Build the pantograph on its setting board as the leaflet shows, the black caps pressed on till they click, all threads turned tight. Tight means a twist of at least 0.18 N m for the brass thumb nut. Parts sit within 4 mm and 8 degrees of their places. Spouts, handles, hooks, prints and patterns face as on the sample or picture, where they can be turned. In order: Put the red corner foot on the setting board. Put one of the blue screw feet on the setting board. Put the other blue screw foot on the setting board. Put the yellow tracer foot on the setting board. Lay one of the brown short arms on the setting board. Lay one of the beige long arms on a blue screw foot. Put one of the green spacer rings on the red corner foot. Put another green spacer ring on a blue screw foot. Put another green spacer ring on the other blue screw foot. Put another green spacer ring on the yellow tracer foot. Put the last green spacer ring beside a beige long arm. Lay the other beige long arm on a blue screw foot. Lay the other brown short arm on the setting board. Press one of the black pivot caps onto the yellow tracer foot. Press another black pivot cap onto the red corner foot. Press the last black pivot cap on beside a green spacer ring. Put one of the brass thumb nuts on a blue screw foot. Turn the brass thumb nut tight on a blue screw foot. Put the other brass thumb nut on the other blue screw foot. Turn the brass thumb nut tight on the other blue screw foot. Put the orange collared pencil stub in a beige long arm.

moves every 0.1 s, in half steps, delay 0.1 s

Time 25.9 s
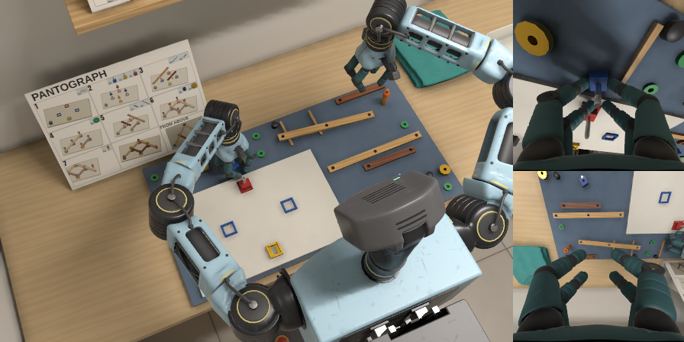C564 R561780445500600500408500461032t519476631i519524631m481524631r481476631e627736407 L482846419514598485574500567023t519519631i519480632m481489631r481512631e452772357

Lm500505500r500495500
Lm500504500r500495500
Lm500501500r500497500
Lt500496499i500507498m500507497r500494497
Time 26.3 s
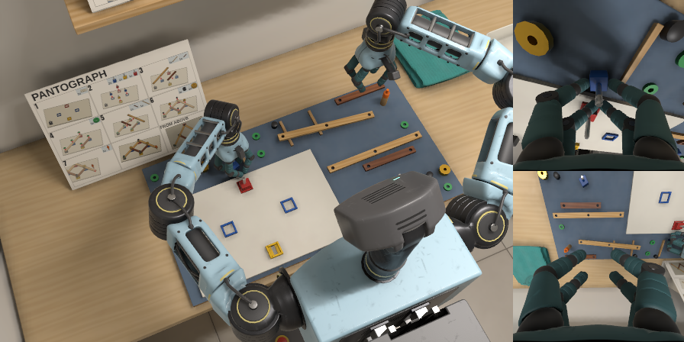C564 R561780445500600500408500461032t519476631i519524631m481524631r481476631e627736407 L482846419514598485575500567024t519520631i519480631m481494632r481508631e452772357

Lt500491498i500513496m500513494r500488494
L501496498t500489497i500517494m500517491r500484492
L501486498r500485492
L502472496t500490496i500516494
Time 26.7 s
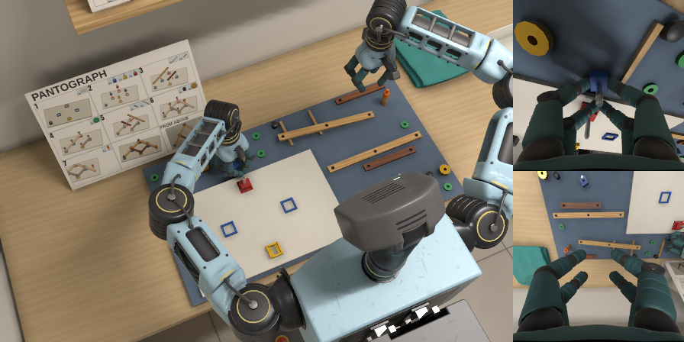C564 R561780445500600500408500461032t519476631i519524631m481524631r481476631e627736407 L482846419514598485574500567019t519518631i519483631m481495631r481506631e452772357

L500446491r500485492e491468496
L498422481500504500500
L497412458500508500500t500490497
L495416430500514500500
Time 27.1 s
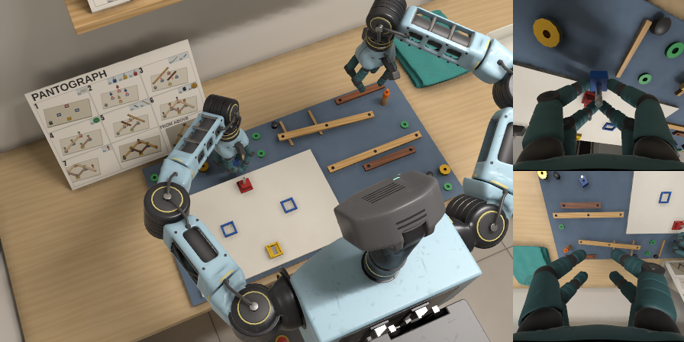C564 R561780445500600500408500461032t519476631i519524631m481524631r481476631e627736407 L482838418514598485575500566019t519518630i519483631m481495631r481506631e451768356

L491444402500518500500
L491474379498524499500
L490502365498526499500
L490518360498528499500
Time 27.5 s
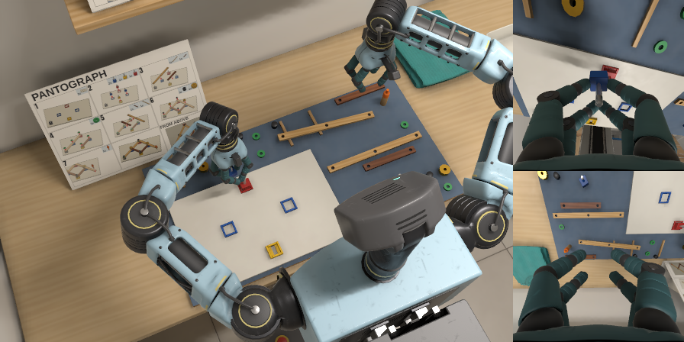C564 R561779445500600500408500461032t519476631i519524631m481524631r481476631e627736407 L481829404512598484581499558019t519518630i519483631m481495631r481506631e442762346

L490528363497526501500
L492532369497526501500
L495534386497522501500
L496534406498518499500e478508442
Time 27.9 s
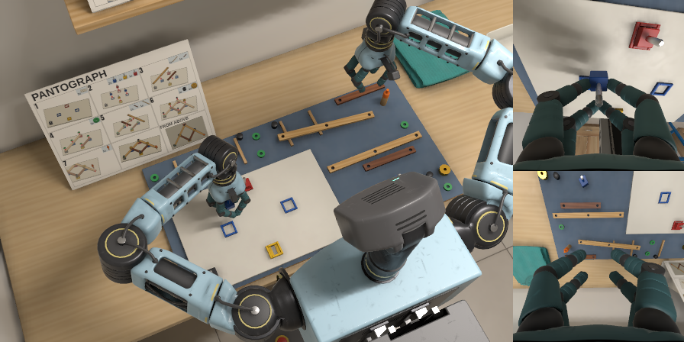C564 R561779445500600500408500461032t519476631i519524631m481524631r481476631e627736407 L480833383509598483589500546019t519518630i519483631m481495631r481506631e433763332

L497532436498512499500
L498528463498508499500
hold
L501510494
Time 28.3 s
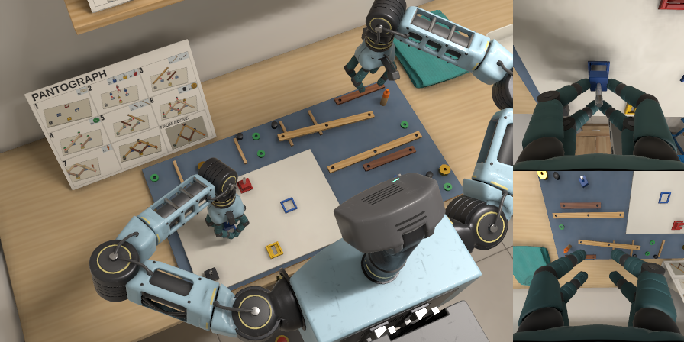C564 R561779445500600500408500461032t519476631i519524631m481524631r481476631e627737407 L479838373508598482592500540019t519518630i519483631m481495631r481506631e430764324

hold
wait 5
L503500499
hold
hold
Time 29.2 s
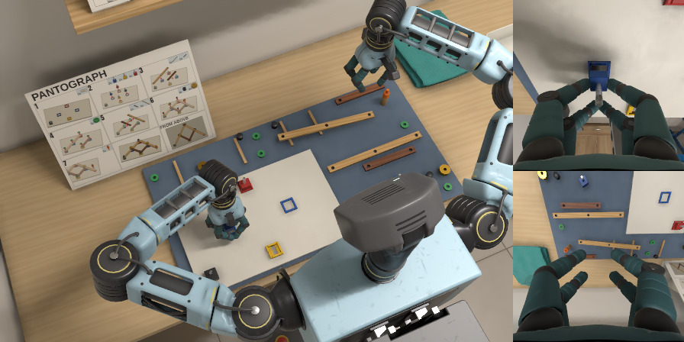C564 R561779445500600500408500461032t519476631i519524631m481524631r481476631e627737407 L479839373508598481592500539019t519518630i519483631m481495631r481506631e430765324

hold
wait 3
L498506499
L498514499
L498518499500502500500
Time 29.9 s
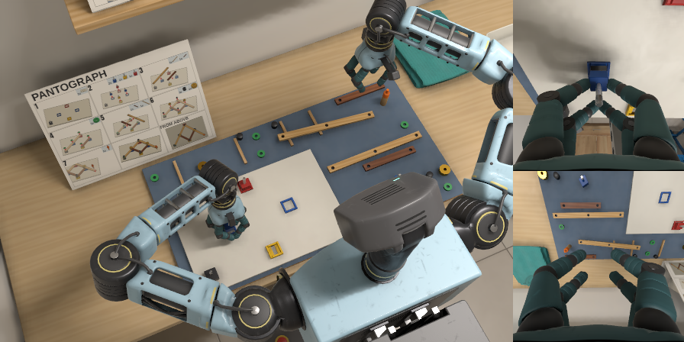C564 R561779445500600500408500461032t519476631i519524631m481524631r481476631e627737407 L479840373508598481592500540019t519518630i519483631m481495631r481506631e430765324

L501520498
L501518498
L501516498
hold
